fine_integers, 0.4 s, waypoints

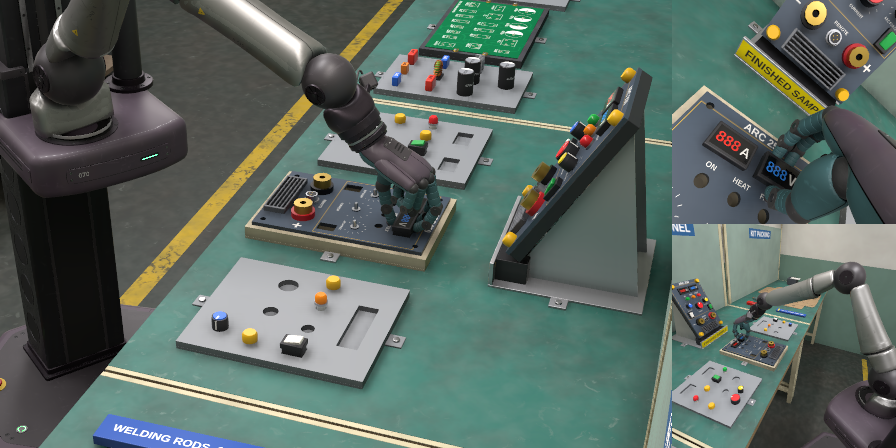R 637 272 43, 0 0 -100, 78 62 0, 25, tips 14 26 125, 24 67 125, 6 67 126, -10 43 56, -22 42 51. Base. Camera 1744 -599 870, -71 48 -51, 56 83 0
63707,27153,4266,13613,28308,-39,2543,1434,2621,12473,2391,6674,12517,625,6654,12554,-991,4298,5601,-2186,4187,5078,0,0,0

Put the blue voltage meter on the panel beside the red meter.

63734,27095,4111,13605,28307,-28,3648,1444,2055,12499,2389,7220,12534,625,7209,12568,-1008,4283,5589,-2115,4104,5145,1,-4,0
